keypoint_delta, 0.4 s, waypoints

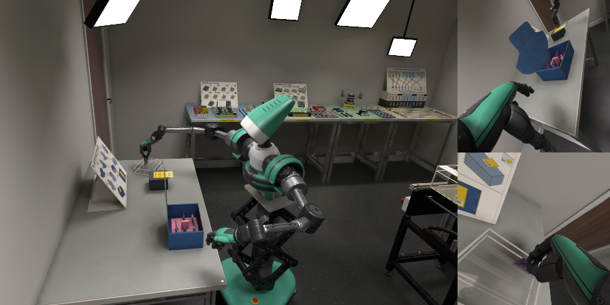R -497 925 1990, 0 100 0, -99 0 16, 0, tips 15 41 124, 24 53 125, 6 53 125, -9 40 61, -21 40 55. L 30 823 975, -16 98 12, 80 20 -56, 96, tips 15 12 123, 23 -106 124, 6 -106 125, -10 -40 66, -21 -39 60. Base. Camera 1845, 3 40 92, 100 -7 0

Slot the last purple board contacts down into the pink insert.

R501499499t502512496i498493497m500495497r499502496l500501497 L500500500t500500500i500500500m500500500r500500500l501500500 B500500500
